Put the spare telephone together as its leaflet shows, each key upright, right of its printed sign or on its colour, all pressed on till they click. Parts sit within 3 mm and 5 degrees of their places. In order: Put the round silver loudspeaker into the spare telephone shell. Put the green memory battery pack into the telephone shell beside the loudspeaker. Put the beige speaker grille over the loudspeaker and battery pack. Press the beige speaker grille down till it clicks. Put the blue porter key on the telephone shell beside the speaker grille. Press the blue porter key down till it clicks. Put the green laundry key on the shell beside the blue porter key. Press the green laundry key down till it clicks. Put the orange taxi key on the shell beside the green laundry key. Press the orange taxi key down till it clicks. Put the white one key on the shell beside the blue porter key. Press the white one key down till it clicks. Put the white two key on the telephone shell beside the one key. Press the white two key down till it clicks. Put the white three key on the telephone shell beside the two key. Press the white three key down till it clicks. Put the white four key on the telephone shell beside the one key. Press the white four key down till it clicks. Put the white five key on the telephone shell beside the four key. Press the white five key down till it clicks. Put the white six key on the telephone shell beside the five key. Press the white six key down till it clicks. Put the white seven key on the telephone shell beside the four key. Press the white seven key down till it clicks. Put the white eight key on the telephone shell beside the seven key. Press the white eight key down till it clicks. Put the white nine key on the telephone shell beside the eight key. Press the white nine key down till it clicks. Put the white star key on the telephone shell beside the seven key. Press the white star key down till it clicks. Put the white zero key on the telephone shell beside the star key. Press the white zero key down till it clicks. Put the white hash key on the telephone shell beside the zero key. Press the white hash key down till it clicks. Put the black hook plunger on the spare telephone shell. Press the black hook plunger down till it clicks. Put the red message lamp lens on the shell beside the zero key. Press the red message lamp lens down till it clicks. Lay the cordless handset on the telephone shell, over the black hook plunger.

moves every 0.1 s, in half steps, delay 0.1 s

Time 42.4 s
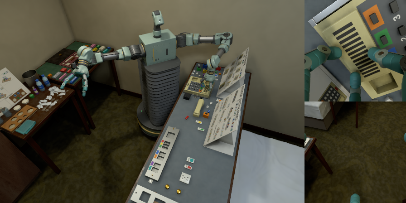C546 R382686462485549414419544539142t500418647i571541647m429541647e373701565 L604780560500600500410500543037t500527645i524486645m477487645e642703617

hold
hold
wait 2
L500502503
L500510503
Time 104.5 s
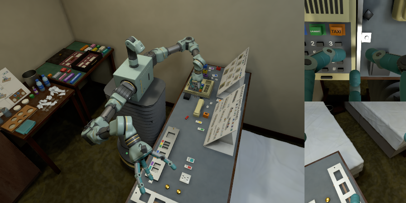C546 R493686329551549429415544470142t500418647i571541647m429541647e414701395 L579772559500600499510499400034t500525646i521487647m478487646e561712631

L531498661502504501500i500501499m501501500
L531498661
L530500660500504500500i500501500
L531500661501504498500
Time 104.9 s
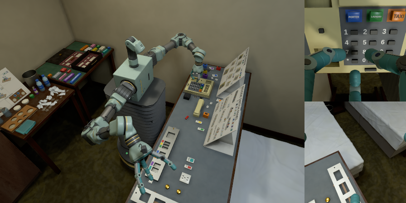C546 R493686329551549429415544470142t500418647i571541647m429541647e414701395 L585772586500600500508500400032t500524646i521488646m479488646e547713648

L531500661501504498500
L531510658503504500500
L527522650502504501500
L521546618
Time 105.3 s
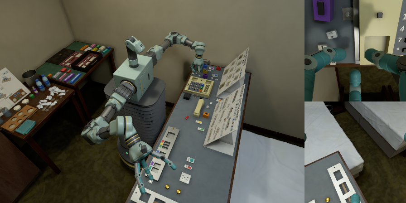C546 R493686329551549429415544470142t500418647i571541647m429541647e414701395 L589773608500600499506499400032t500524646i521488647m479488646e537715656

L514566578501504498500
L506560539
hold
L499512504
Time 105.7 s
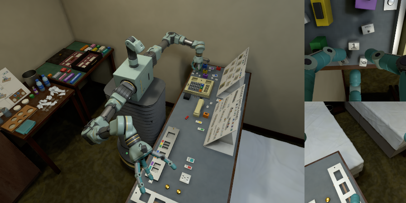C546 R494686329551549429415544470142t500418647i571541647m429541647e414701395 L592783624500600500503500400032t500524646i521488647m479488646e531717659

hold
hold
L499498502
L499504502
L498520499
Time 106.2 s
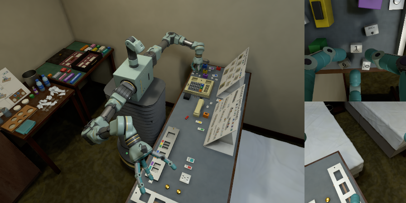C546 R493686329551549429415544470142t500418647i571541647m429541647e414701395 L592784625500600500503500400032t500524646i521488647m479488646e531717659

L498534496
L498538496
L498530499
L500520500
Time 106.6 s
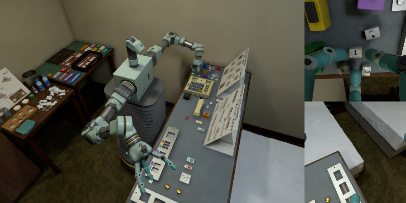C546 R493686329551549429415544470142t500418647i571541647m429541647e414701395 L592788624500600500503500400032t500524646i521488647m479488646e532718659

L499512502
hold
hold
hold
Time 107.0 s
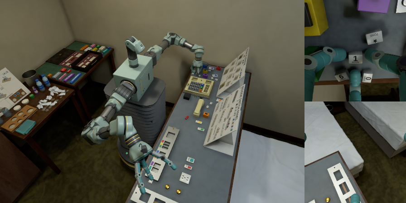C546 R493686329551549429415544470142t500418647i571541647m429541647e414701395 L592791624500600500503500400032t500524646i521488647m479488646e532718658

hold
Lt500499500i498501500m502501500
Lt500490500i490505500m509505500
Lt500489500i489506500m510506500
Lt500489500i490505500m510506500
Lt500500499i497502498m501501499
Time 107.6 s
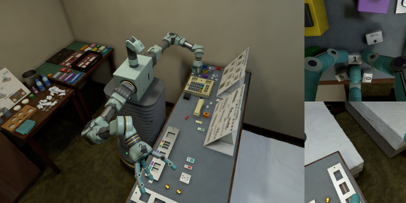C546 R493686329551549429415544470142t500418647i571541647m429541647e414701395 L593791624501600500503500400017t500517648i516490648m488493647e532718658

Lt500498497i493505495m502501497
Lt500495495i490508492m504502495
L499500502499500502500i493507495
Lt500491497i493508496m505503498
